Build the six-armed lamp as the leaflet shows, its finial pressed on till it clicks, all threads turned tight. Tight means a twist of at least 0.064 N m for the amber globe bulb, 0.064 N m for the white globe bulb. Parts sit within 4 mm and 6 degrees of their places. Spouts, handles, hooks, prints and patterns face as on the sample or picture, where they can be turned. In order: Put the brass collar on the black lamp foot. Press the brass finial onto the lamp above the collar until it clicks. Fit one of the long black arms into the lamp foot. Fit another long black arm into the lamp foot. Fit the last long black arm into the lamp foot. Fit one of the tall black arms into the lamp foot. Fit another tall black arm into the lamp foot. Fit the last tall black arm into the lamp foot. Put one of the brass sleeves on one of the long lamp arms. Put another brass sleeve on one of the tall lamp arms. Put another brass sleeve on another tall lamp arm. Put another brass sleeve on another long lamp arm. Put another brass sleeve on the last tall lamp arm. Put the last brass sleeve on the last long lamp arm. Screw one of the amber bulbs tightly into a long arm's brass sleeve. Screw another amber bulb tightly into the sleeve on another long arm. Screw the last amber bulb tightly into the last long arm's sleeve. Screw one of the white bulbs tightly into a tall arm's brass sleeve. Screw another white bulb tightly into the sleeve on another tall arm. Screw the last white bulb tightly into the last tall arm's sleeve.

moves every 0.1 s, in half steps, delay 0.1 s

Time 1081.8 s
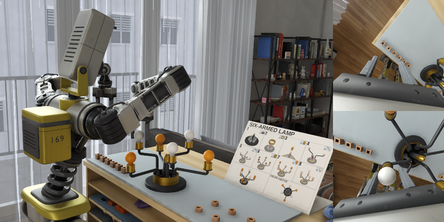C510 R475602633501600499598499479054e510530573 L426588698500600501592500462060e358554686

R498500500498398500500e512522504
R498500500500404500500
R500500500500440500500
hold
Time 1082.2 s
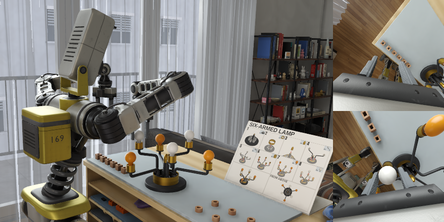C510 R474602633502600500586499551054e513536574 L426588698500600501592501462060e358553686

hold
R498502500500500500500
R500500500500500500489
R500500500
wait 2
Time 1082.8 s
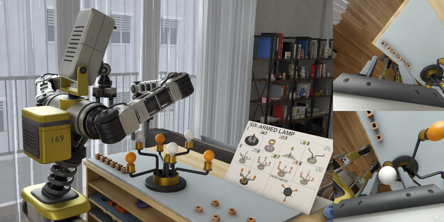C510 R474602633502600500585499552054e513536574 L426588698500600500592501462060e358553686

hold
R500500500500500500497
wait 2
R500500500500524500500
R500500500500564500500e490482498
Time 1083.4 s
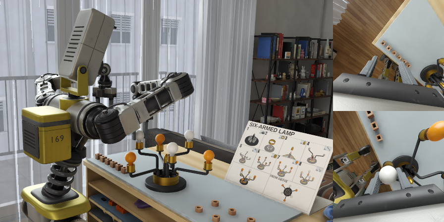C510 R474602633502600500585499552043e513536574 L426588698500600501592501462060e358553686

R500500500500590500500
R500502500502600500500
R500502500502600500500e486474496
R500502498500600500500
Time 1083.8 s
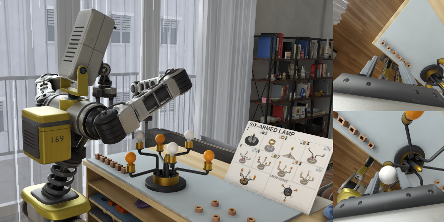C510 R474602633502600500599498484043e510530573 L426588698500600500592500462060e358554686

R502502498500602500500
R502502498502602500500e482474497
R502502500502600500500
R502504500500600500500
